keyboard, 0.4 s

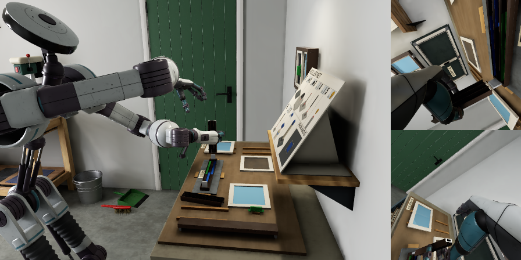R -15 307 1518, 48 88 -4, 55 -26 80, 119, tips 21 -14 152, 30 130 154, 6 130 155. L 70 476 1490, 21 15 97, -98 -1 21, 37, tips 22 -28 153, 29 -86 155, 6 -86 154. Base. Camera 653, -1 28 96, 100 4 0

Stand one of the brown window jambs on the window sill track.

L> f10 x15
